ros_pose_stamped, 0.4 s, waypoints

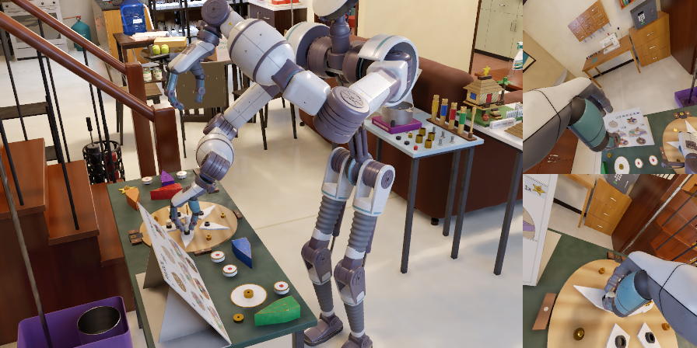R 648 -163 851, 1 2 -100, 75 -66 -1, 11, tips 22 44 153, 30 75 154, 6 75 155. L 694 7 1370, -1 0 -100, -100 0 1, 50, tips 22 -23 153, 30 -93 155, 6 -93 154. Camera 1435 1262 1819, -56 -70 -43, -77 64 -3
right_pose: {position: {x: 0.6477, y: -0.1630, z: 0.8514}, orientation: {x: -0.910, y: -0.414, z: -0.008, w: 0.009}}
right_gripper: {position: 0.0108}
right_thumb: {thumb_x: 0.0218, thumb_y: 0.0437, thumb_z: 0.1526}
right_index: {index_x: 0.0301, index_y: 0.0749, index_z: 0.1537}
right_middle: {middle_x: 0.0056, middle_y: 0.0748, middle_z: 0.1546}
left_pose: {position: {x: 0.6944, y: 0.0074, z: 1.3701}, orientation: {x: 0.707, y: -0.707, z: -0.002, w: 0.003}}
left_gripper: {position: 0.0501}
left_thumb: {thumb_x: 0.0216, thumb_y: -0.0228, thumb_z: 0.1530}
left_index: {index_x: 0.0296, index_y: -0.0932, index_z: 0.1547}
left_middle: {middle_x: 0.0061, middle_y: -0.0933, middle_z: 0.1543}

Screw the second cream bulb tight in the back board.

right_pose: {position: {x: 0.6476, y: -0.1635, z: 0.8524}, orientation: {x: -0.921, y: -0.390, z: -0.003, w: 0.002}}
right_gripper: {position: 0.0000}
right_thumb: {thumb_x: 0.0236, thumb_y: 0.0518, thumb_z: 0.1506}
right_index: {index_x: 0.0291, index_y: 0.0699, index_z: 0.1527}
right_middle: {middle_x: 0.0056, middle_y: 0.0709, middle_z: 0.1526}
left_pose: {position: {x: 0.6936, y: 0.0064, z: 1.3707}, orientation: {x: 0.707, y: -0.707, z: -0.001, w: 0.003}}
left_gripper: {position: 0.0507}
left_thumb: {thumb_x: 0.0216, thumb_y: -0.0223, thumb_z: 0.1536}
left_index: {index_x: 0.0296, index_y: -0.0941, index_z: 0.1548}
left_middle: {middle_x: 0.0060, middle_y: -0.0932, middle_z: 0.1549}
